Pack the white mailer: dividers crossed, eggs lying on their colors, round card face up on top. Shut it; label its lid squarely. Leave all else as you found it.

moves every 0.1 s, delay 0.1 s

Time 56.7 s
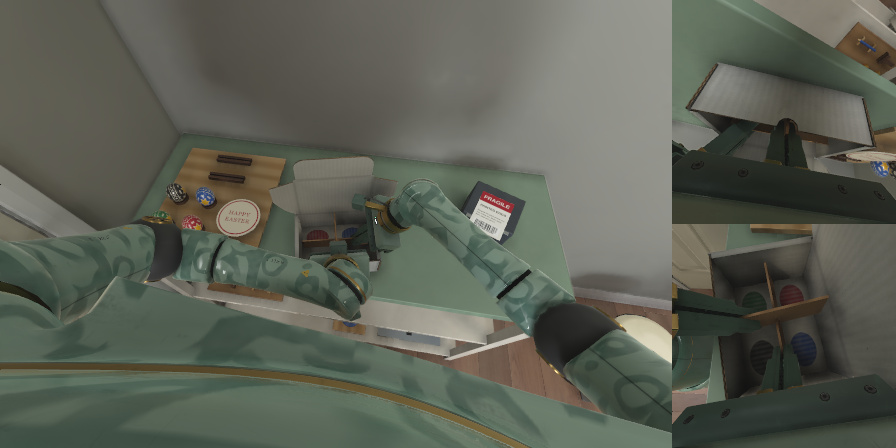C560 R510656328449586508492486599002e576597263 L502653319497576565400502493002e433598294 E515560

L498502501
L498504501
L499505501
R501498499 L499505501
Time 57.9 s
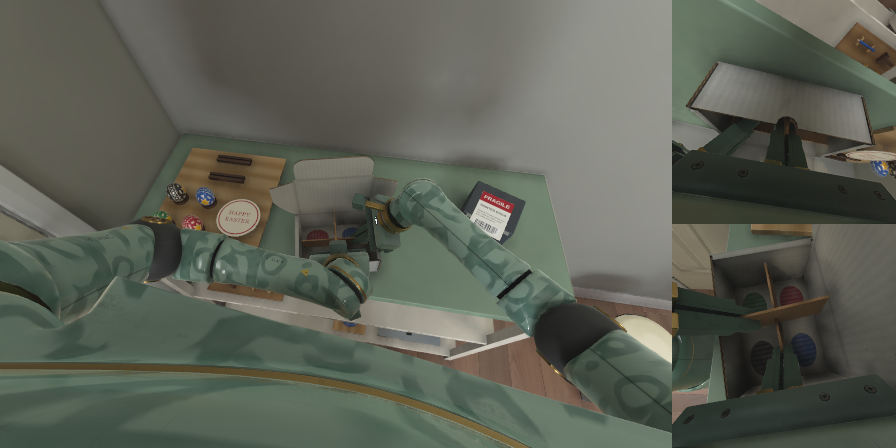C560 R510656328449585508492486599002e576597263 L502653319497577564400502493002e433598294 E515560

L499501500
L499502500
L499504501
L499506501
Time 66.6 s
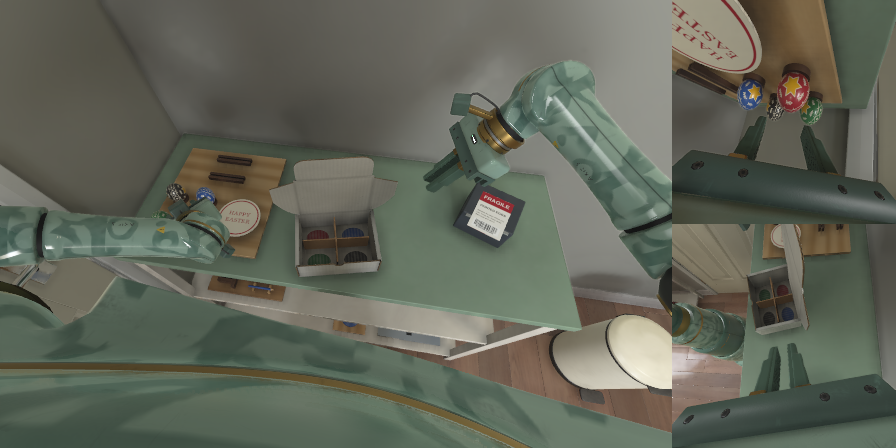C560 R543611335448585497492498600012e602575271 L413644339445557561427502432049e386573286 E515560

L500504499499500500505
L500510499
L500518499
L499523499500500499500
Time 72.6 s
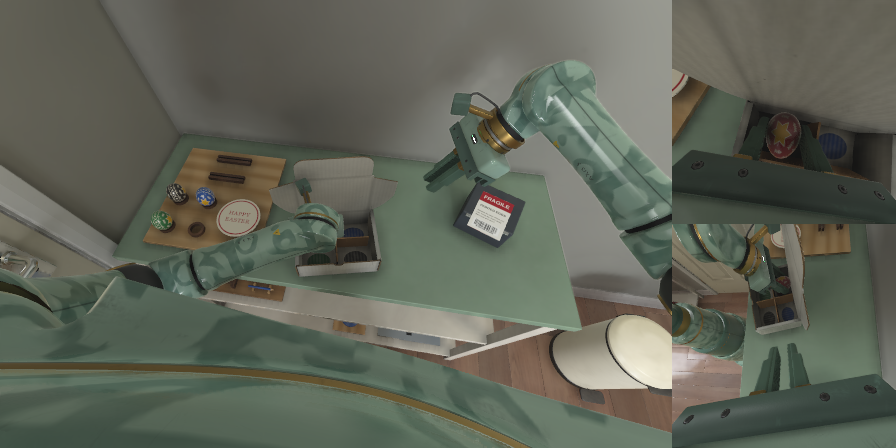C560 R543611335448585497492498600012e602575271 L490657337496586551600499508042e427605279 E515560

L500508499
hold
hold
hold
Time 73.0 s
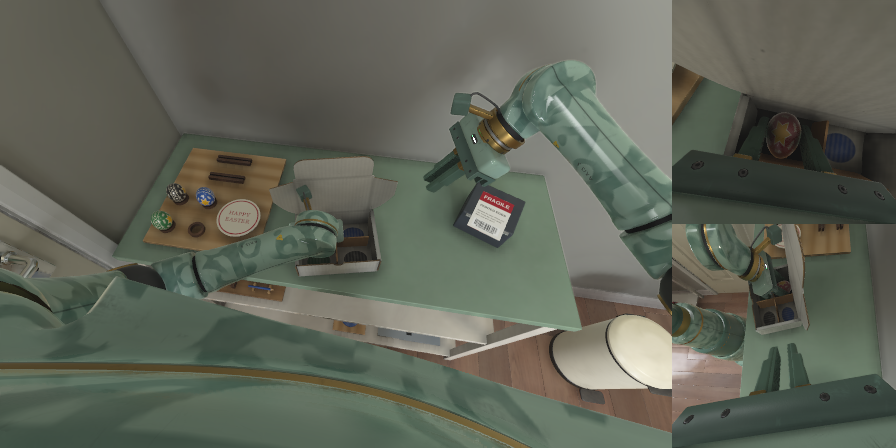C560 R543611335448585497492498600012e602575271 L491662337497586551600499508042e427605279 E515560

hold
L500500500500500500507
hold
hold
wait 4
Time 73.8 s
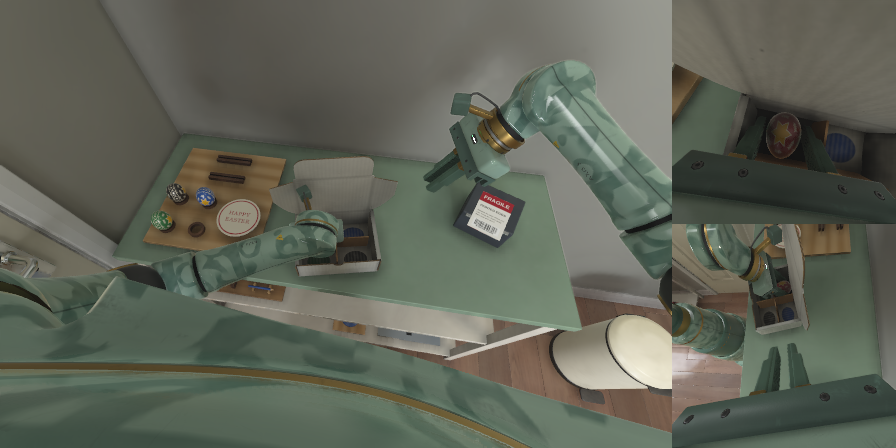C560 R543611335448585497492498600012e602575271 L491662337497586551600499508049e427605279 E515560

L500499499
L500496499
L500491499
L500482497
L500472493e497500498
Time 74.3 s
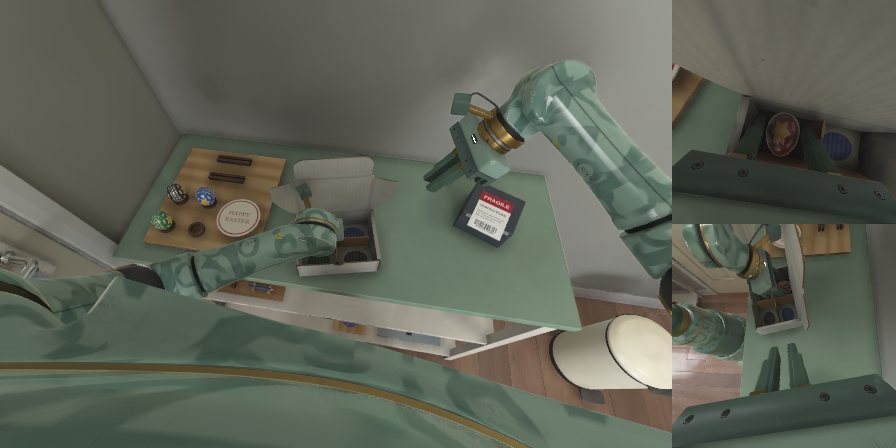C560 R543611335448585497492498600012e602575271 L490659337497586551600499508049e427606278 E515560

L498466488500501501500
L495465481500503502500
L485472476500505505500
L472483474501509509500
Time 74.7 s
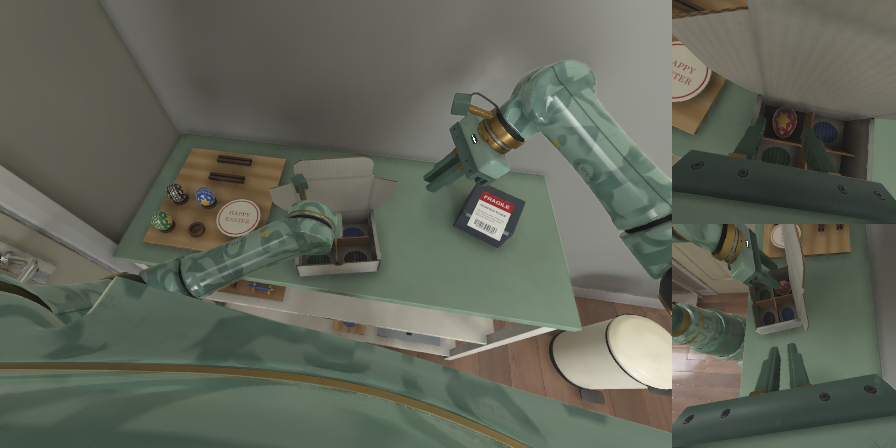C560 R543611335448585497492498600012e602575271 L489645330497586551600500505049e424606275 E515560

L461492477502514513500e462489492
L454497482502518517500e455481499
L451499489501522523500e456476505
L450499497500526528500e460472511
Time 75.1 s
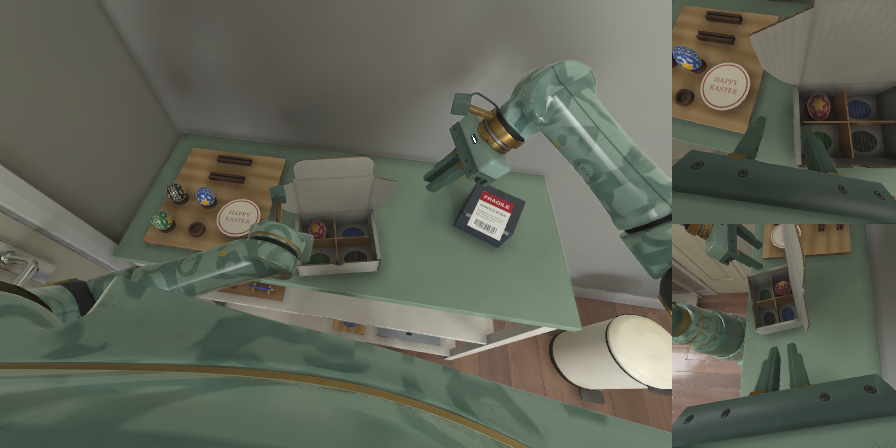C560 R543611335448585497492498600012e602575271 L472642321492583555596521483049e410602271 E515560

L450499503499529531500
L450498508497529533500
L450498510496528533500
L450498511495527534500
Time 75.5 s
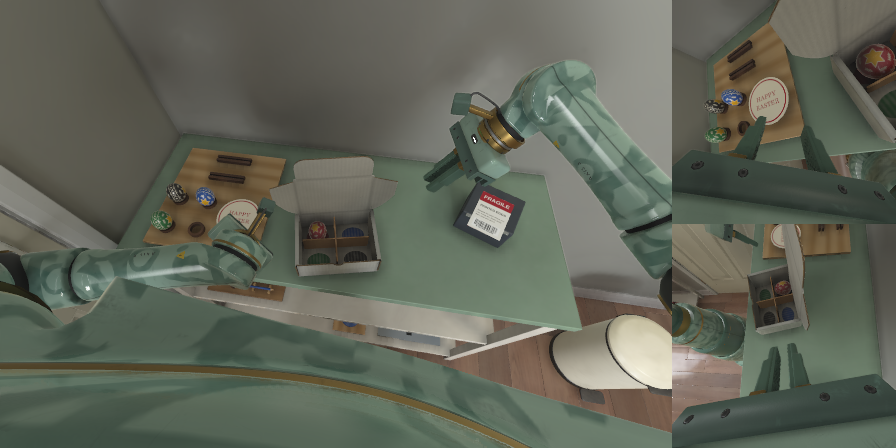C560 R543611335448585497492498600012e602575271 L451641323479577560562558447049e394589276 E515560

L449497512494526535500
L450497512492525535500
L450498513490524535500e484470508
L451498514488522535500
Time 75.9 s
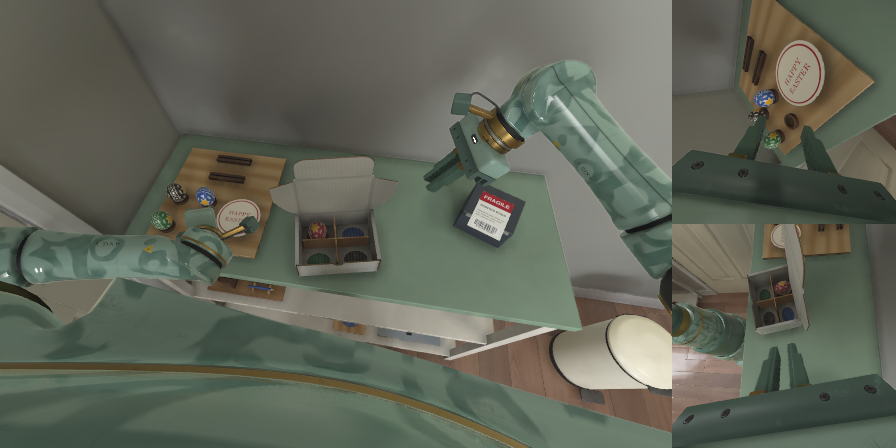C560 R543611335448585497492498600012e602575271 L430641328466569564503569427049e384576280 E515560

L451499515486521536500
L450502516485520536500
L451505518484518535500
L454506519484516533500
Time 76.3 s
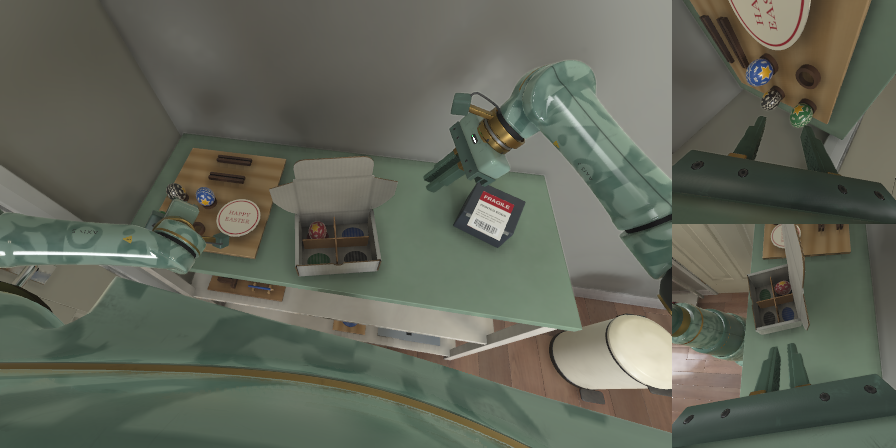C560 R543611335448585497492498600012e602575271 L408641335452560564449540424049e379566282 E515560

L462505516486513528500
L473504511490509520500
L485502506494505511500
hold
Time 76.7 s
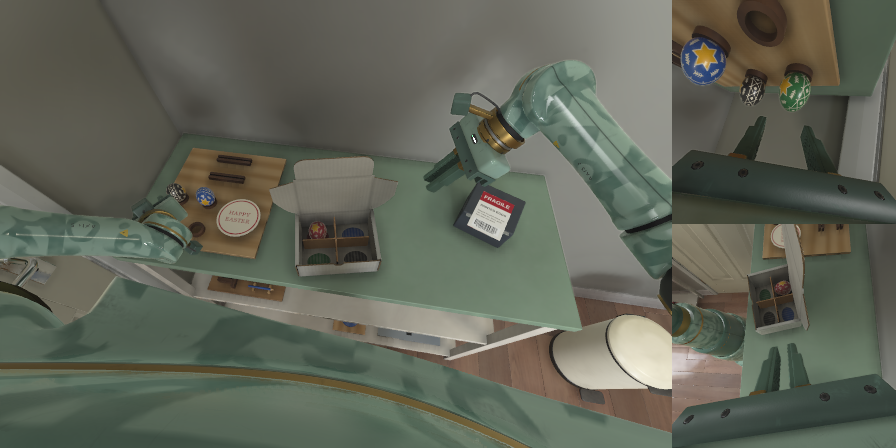C560 R543611335448585497492498600012e602575271 L394644341442552563428504431049e379564283 E515560

L500499500500500501500
hold
L500500500500500500500
hold
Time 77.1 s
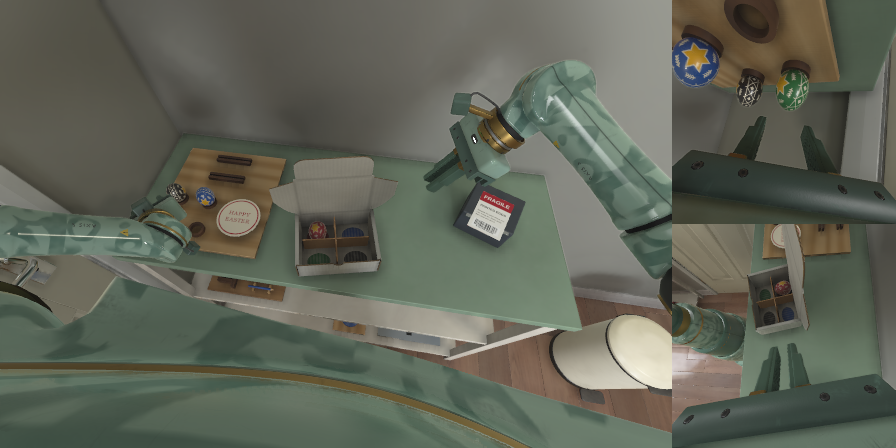C560 R543611335448585497492498600012e602575271 L393644342442551563427501431049e379564283 E515560

hold
L500504499500500500505
L501510499
L501518499
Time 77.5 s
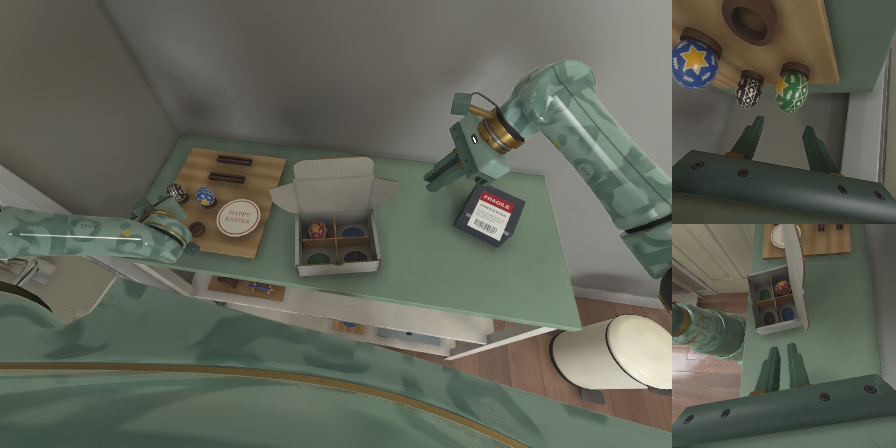C560 R543611335448585497492498600012e602575271 L393645342442551563427501432054e379565283 E515560

L501524499
L500525499
L500522498e511513505
L500516499
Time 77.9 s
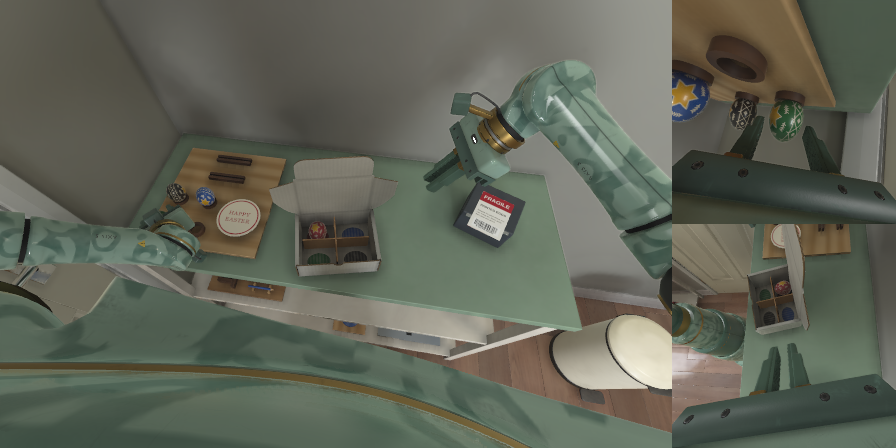C560 R543611335448585497492498600012e602575271 L393655342442551563427501431054e383571284 E515560

L501509500
hold
hold
hold
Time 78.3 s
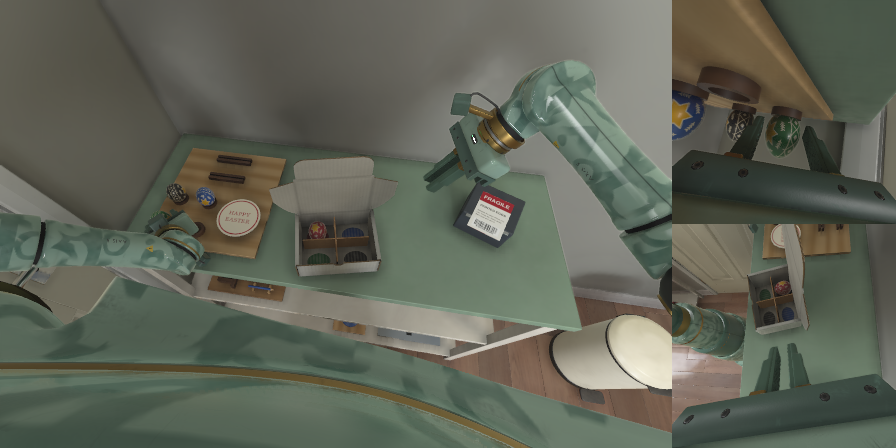C560 R543611335448585497492498600012e602575271 L393659341442551563427501431054e386574285 E515560

L500500500
L500500500501500500497
hold
L500499499500500500497
hold
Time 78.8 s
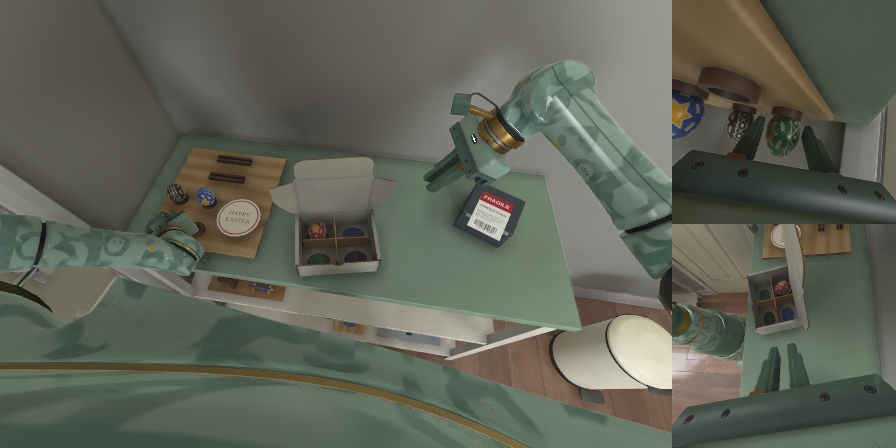C560 R543611335448585497492498600012e602575271 L393659341442551563427502431048e386574285 E515560

L500499500500500500497
hold
L500500500500500500497
hold
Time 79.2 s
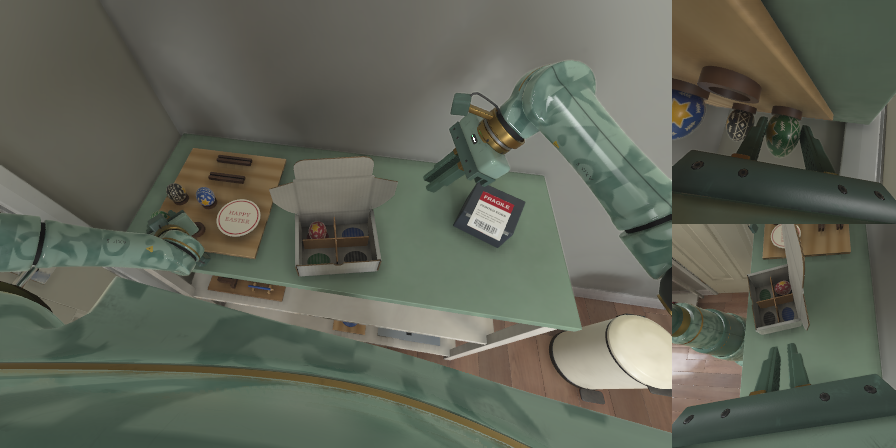C560 R543611335448585497492498600012e602575271 L393659341442551563427502432043e385574285 E515560

L499500499500500500497
hold
L499499499
L500493499
L501485499500499499500
L507476497502498495500
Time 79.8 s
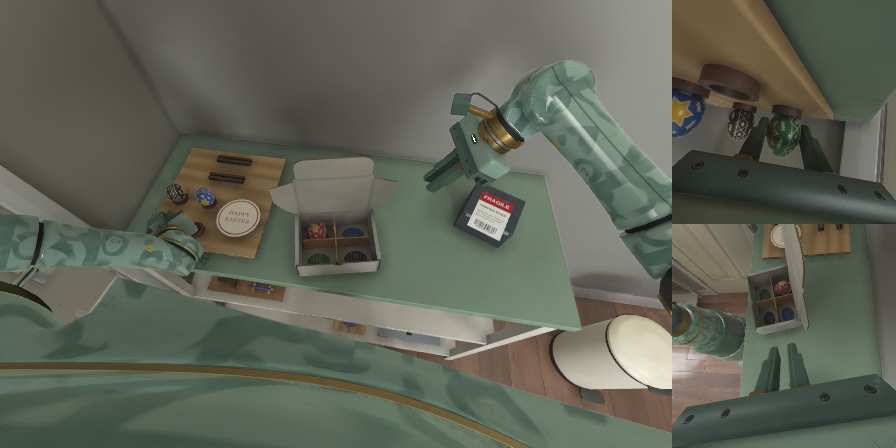C560 R543611335448585497492498600012e602575271 L393658341442551563427501432042e385573285 E515560

L515470494504495489500
L526471489507491480500
L536475485510487472500
L543482481511484468500
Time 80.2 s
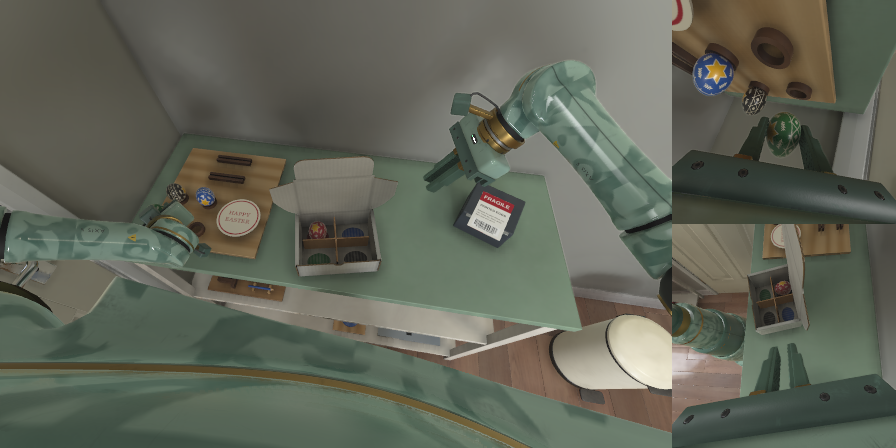C560 R543611335448585497492498600012e602575271 L400646339446557562434517427042e380566283 E515560

L546488480511481466500
L547493480510478465500
L548497481508477465500e505509502
L548499481507475466500
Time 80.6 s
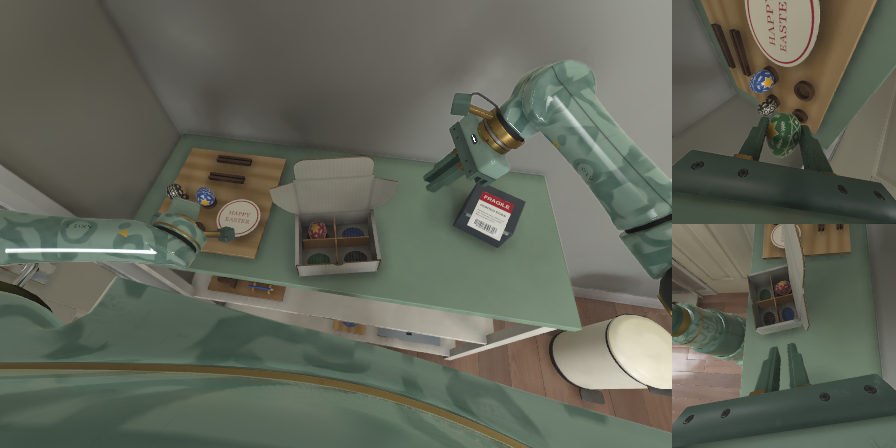C560 R543611335448585497492498600012e602575271 L419640330461571559474553419042e379566281 E515560

L549500482506474467500
L549501482504472469500
L549501483503471470500
L550501484502470471500
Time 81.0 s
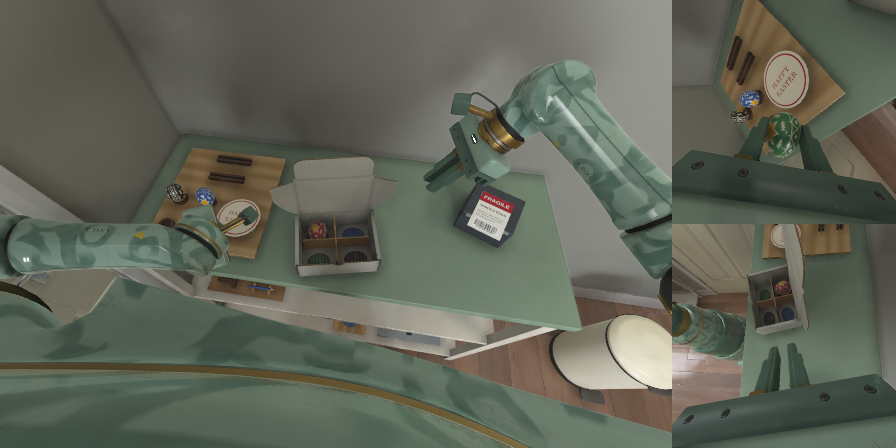C560 R543611335448585497492498600012e602575271 L439640323477582553534558426042e384574281 E515560

L550502486502468472500e527534495
L550503487501467473500e533536493
L550504490500467475500e537537489
L550505494499469478500e543537488
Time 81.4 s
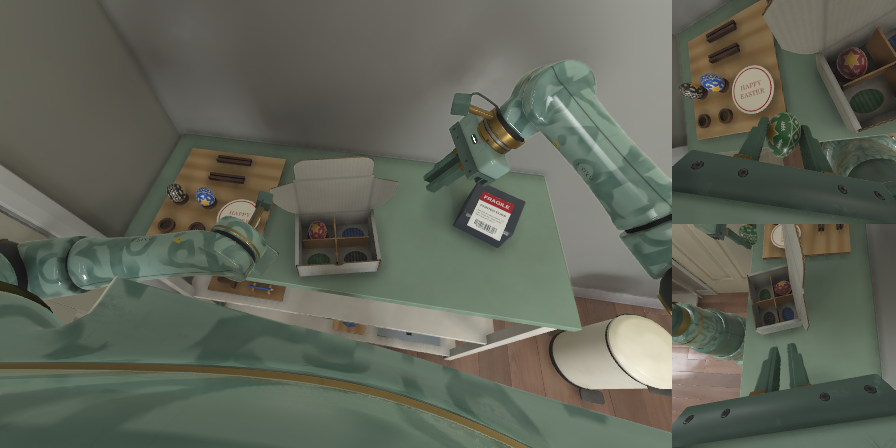C560 R543611335448585497492498600012e602575271 L461641317489588546583534456042e396589279 E515560

L550506498499472481500e546532489
L548507502499477485500e546526493
L544507505500482488500e542518497
L533506506500487492500
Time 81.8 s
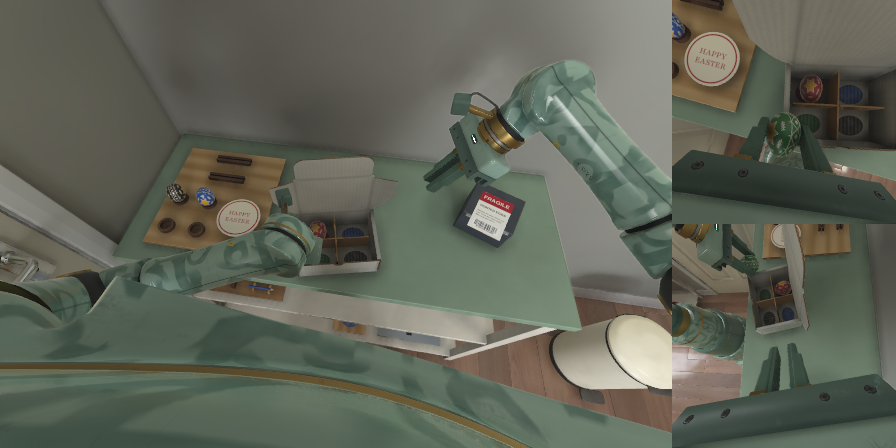C560 R543611335448585497492498600012e602575271 L482643316495591541600507494042e415603275 E515560

L521504504500493495500
L509501502500497497500
hold
hold
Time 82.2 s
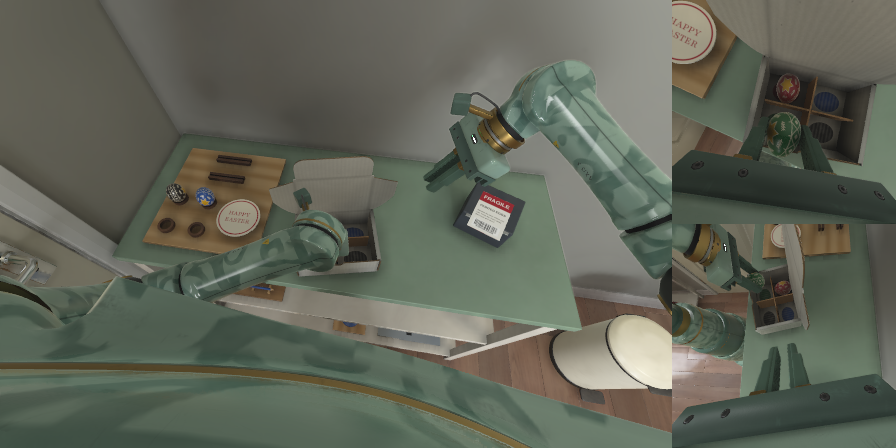C560 R543611335448585497492498600012e602575271 L492645318498592540600499508042e425607274 E515560

hold
L500503501
L499507503
L498514505
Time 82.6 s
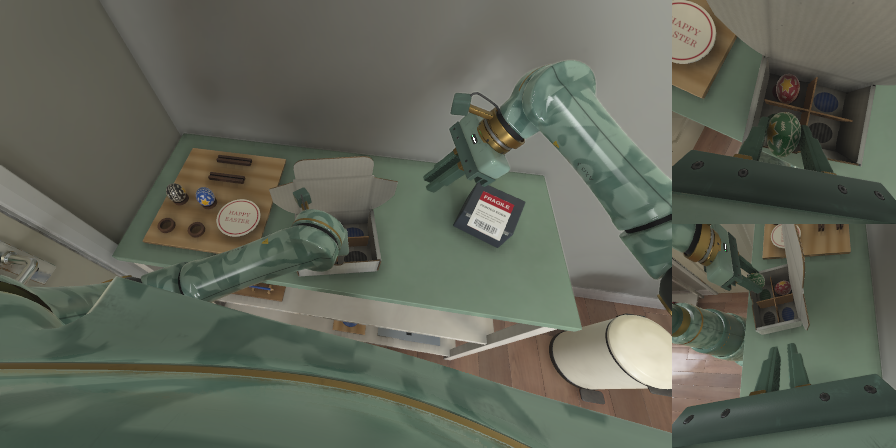C560 R543611335448585497492498600012e602575271 L492645318498592540600499508042e425607274 E515560

L498520505
L499523503
L499524501
L500521500500501500500
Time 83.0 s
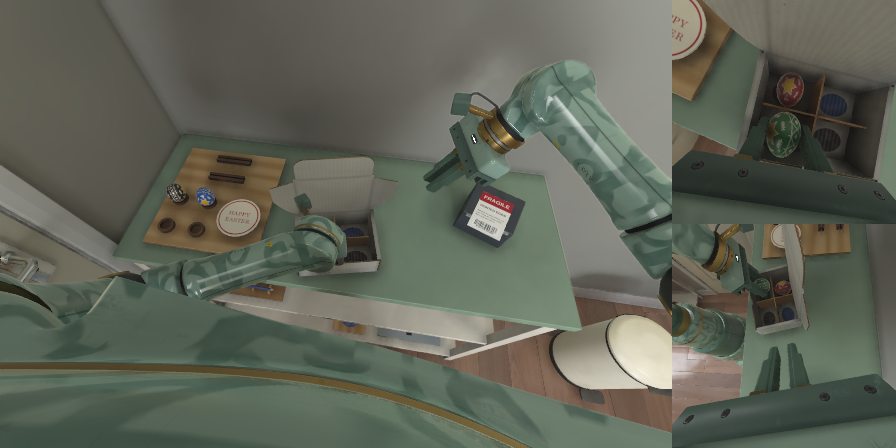C560 R543611335448585497492498600012e602575271 L492654320498592540600499508042e424606276 E515560

L500516500e500498504
L500510499500500500500e500499504
L499505499
L500502499
